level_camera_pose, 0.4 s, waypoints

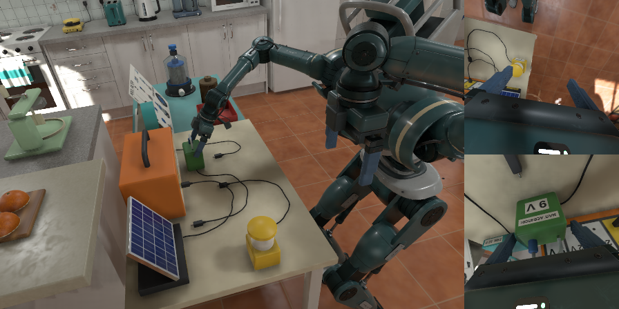R -200 661 1009, -48 87 -13, 24 -1 -97, 110. L 188 361 472, 0 100 0, 24 0 -97, 110. Base. Camera 748, -5 58 82, 100 8 0
R450665502452587487524499403110 L547590368500600500524500403110 B500500500

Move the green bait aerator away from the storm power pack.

R447668501451586487524499403110
